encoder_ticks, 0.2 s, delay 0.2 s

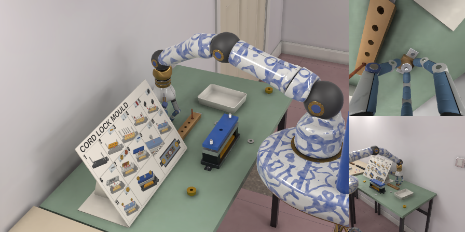R joints 8 70 -9 53 10 58 -17, 668 -125 33, 0 0 -100, 100 1 0, 31, tips 0 -23 146, 21 12 147, -21 12 147. Torso joints 583. Base. Camera -189 1316 1209, 40 -71 -57, -89 -46 -5
2134,2841,1942,2655,2167,2703,1854,31,0,-23,146,21,12,147,-21,12,147,583,0,0,2048

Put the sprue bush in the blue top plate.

2134,2841,1942,2654,2167,2703,1854,20,0,-16,146,16,9,147,-18,11,147,583,0,0,2048
